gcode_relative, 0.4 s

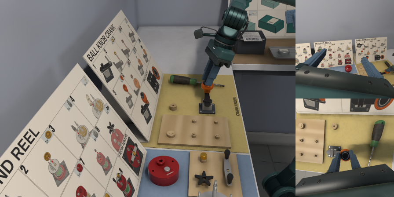R 440 -259 82, 35 -2 -94, -8 -100 -1, 28. L 496 167 409, 85 -47 -24, -52 -82 -24, 110. Camera 799 538 546, -16 -84 -52, -97 22 -5

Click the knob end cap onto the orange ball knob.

T1 G91 G1 X0.6 Y0.3 Z11.5 A0.0 B0.0 C0.0 S0.3
